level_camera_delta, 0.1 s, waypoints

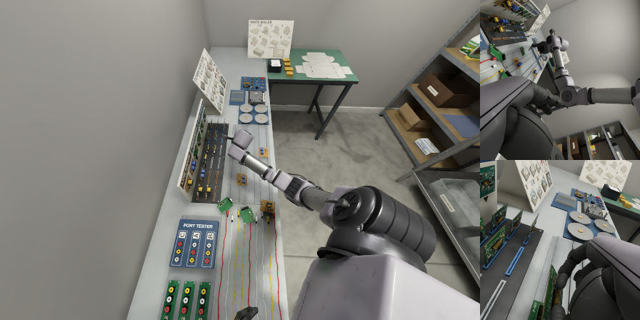R -31 728 581, -28 96 7, 22 0 98, 11, tips 14 27 109, 22 61 110, 5 45 63, -12 43 56, -28 40 51. L 51 570 -166, 92 -22 32, 28 -19 -94, 96, tips 15 12 123, 26 -105 124, 5 -106 125, -16 -106 122, -40 -102 103. Base. Head -57 57. Camera 805, 0 84 54, 100 0 0

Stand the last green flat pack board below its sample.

R445500580506497553489t502511496i499489494m500500501r500500500l501499502 L500499500500500500500t500500500 B500500500 E502500
